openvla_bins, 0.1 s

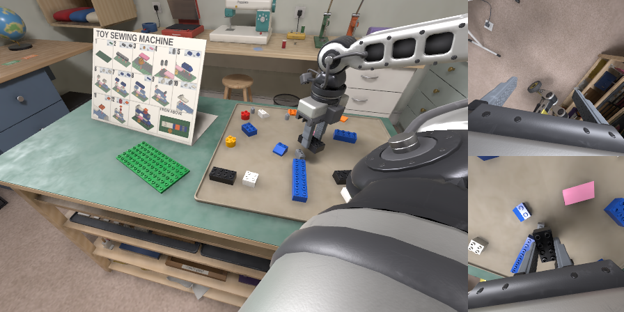R 204 -41 541, 0 74 67, 87 -34 37, 30. L -512 378 4, 0 74 67, -5 -67 74, 110. Base. Head -47 42. Camera 406, 0 -74 -67

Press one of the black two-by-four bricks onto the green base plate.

110 132 124 128 125 125 0 128 128 128 128 128 128 255 128 128 128 128 128
